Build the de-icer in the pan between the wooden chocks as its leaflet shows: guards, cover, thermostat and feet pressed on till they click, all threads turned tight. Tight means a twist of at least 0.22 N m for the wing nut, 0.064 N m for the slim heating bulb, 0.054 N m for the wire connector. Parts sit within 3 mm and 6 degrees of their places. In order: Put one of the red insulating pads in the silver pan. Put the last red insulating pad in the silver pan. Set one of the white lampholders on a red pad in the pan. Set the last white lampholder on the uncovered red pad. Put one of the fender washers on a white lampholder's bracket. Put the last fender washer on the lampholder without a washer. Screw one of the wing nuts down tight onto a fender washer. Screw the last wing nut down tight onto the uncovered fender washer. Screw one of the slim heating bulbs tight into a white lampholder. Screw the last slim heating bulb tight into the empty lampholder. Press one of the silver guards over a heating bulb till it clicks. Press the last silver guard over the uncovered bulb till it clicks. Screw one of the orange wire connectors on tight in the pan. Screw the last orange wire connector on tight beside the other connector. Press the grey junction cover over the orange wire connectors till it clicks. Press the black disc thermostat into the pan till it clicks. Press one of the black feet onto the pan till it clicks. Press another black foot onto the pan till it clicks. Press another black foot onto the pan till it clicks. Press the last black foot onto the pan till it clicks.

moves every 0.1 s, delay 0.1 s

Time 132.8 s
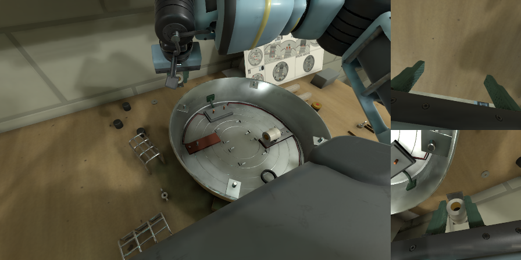C551 R487574356490590543403500477031e567524328 L382569237500600501590500543110e372525161 E474552

R519492478500462499500
R519496478500462499500
R519497477500462500500
R519497476500462500500
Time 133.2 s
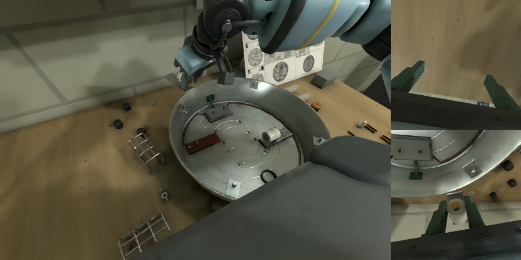C551 R495571346468590530432500427031e588525324 L382569237500600501590500543110e372525161 E474552

R519498476500461500500e531508487
R520498476500461500500
R521498475500462499500
R522502475500462499500
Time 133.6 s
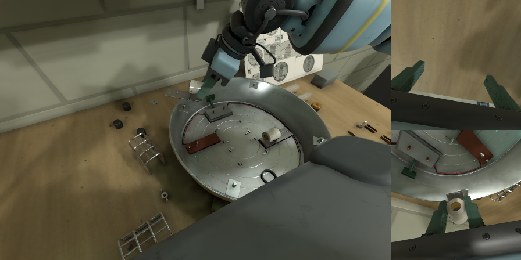C551 R504569335457590507485500401031e602529318 L382569237500600501590500543110e372525161 E474552

R521508477500463499500
R519525480499469500500
R516540484499476500500e511515494
R511543489500486500500e508513495
